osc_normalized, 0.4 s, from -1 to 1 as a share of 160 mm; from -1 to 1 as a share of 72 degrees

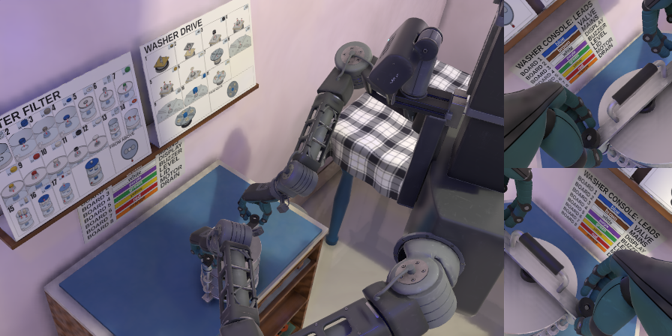R 468 -90 199, 0 0 -100, 99 -11 0, 30, tips 14 24 124, 24 69 125, 6 69 125, -10 40 62. L 525 90 198, 0 1 -100, -87 49 0, 30, tips 15 -24 124, 24 -70 125, 6 -69 125, -10 -42 60. Base. Camera 156 933 1390, 23 -69 -68, -93 -37 7

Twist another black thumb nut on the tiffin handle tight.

[0.000, 0.005, -0.004, 0.003, 0.001, 0.620, 0.38, 0.000, 0.000, 0.000, 0.000, 0.000, 0.000, 0.000, 0.000, 0.000, 0.000, 0.001, 0.006, -0.003, -0.005, 0.006, -0.005, 0.005, 0.548, 0.38, 0.000, 0.000, 0.000, 0.000, 0.000, 0.000, 0.006, 0.000, 0.000, 0.000, 0.011, 0.032, 0.000, 0.000, 0.000]
